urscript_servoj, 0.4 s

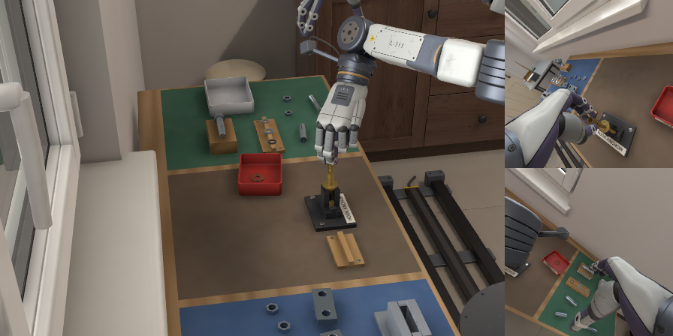R joints 106 37 -73 102 74 -97 61, 560 -132 292, 0 0 -100, 100 0 0, 96, tips 15 -12 123, 21 106 124, 4 106 125, -13 107 122, -28 104 102. L joints 108 16 -106 84 77 -100 119, 615 102 136, 0 0 -100, -57 -82 0, 7, tips 15 -36 124, 24 -60 125, 6 -57 125, -10 -40 64, -21 -39 58. Torso joints 574. Camera 910 1275 867, -10 -84 -53, -99 14 -3
servoj([1.8482, 0.6524, -1.2720, 1.7796, 1.2996, -1.6947, 1.0678]) # right
rq_move(0) # right
set_thumb([0.015, -0.012, 0.123]) # right
set_index([0.021, 0.106, 0.124]) # right
set_middle([0.004, 0.106, 0.125]) # right
set_ring([-0.013, 0.107, 0.122]) # right
set_little([-0.028, 0.104, 0.102]) # right
servoj([1.8874, 0.2844, -1.8531, 1.4681, 1.3365, -1.7457, 2.0720]) # left
rq_move(236) # left
set_thumb([0.015, -0.036, 0.124]) # left
set_index([0.024, -0.060, 0.125]) # left
set_middle([0.006, -0.057, 0.125]) # left
set_ring([-0.010, -0.040, 0.064]) # left
set_little([-0.021, -0.039, 0.058]) # left
set_torso([0.574])

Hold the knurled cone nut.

servoj([1.8749, 0.5722, -1.8015, 1.7358, 1.1982, -1.2491, 1.2983]) # left
rq_move(255) # left
set_thumb([0.016, -0.047, 0.120]) # left
set_index([0.023, -0.052, 0.123]) # left
set_middle([0.005, -0.051, 0.122]) # left
set_ring([-0.010, -0.040, 0.059]) # left
set_little([-0.021, -0.039, 0.054]) # left
